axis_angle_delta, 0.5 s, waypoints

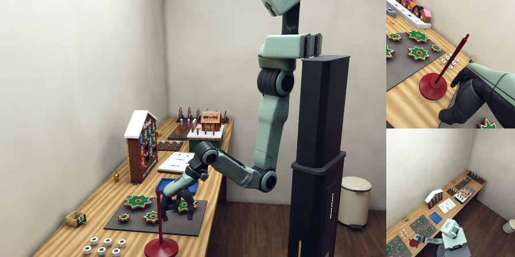R 223 441 957, -10 4 -99, 76 64 -5, 46, tips 19 11 149, 19 101 150, 8 52 89, -13 49 80. Base. Camera -560 1221 1611, 64 -72 -28, -75 -66 -2

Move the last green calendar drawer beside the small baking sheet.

position: 0.0 0.0 -2.7; gripper: 4.7; thumb: 0.0 0.0 0.0; index: 0.0 0.0 0.0; middle: 0.0 0.0 0.0; ring: 0.0 0.0 0.0
base: 0.0 0.0 0.0
